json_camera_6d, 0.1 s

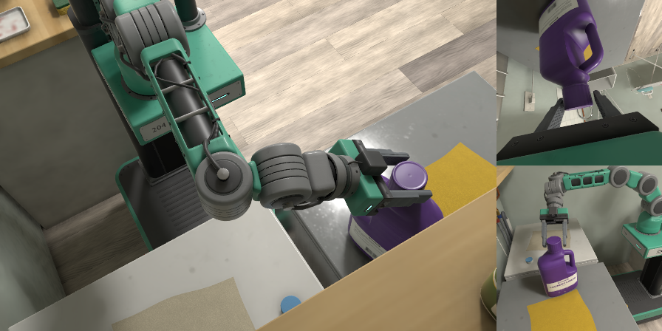R 265 19 824, 85 2 53, -31 -79 52, 65. Camera 1007, -8 -52 -85
{"arm": {"position": [0.265, 0.019, 0.824], "rotation": [-0.430, 0.611, 0.665, -0.313, -0.792, 0.525], "gripper": 0.065}}

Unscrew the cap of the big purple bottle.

{"arm": {"position": [0.264, 0.021, 0.827], "rotation": [-0.432, 0.607, 0.667, -0.314, -0.795, 0.519], "gripper": 0.073}}
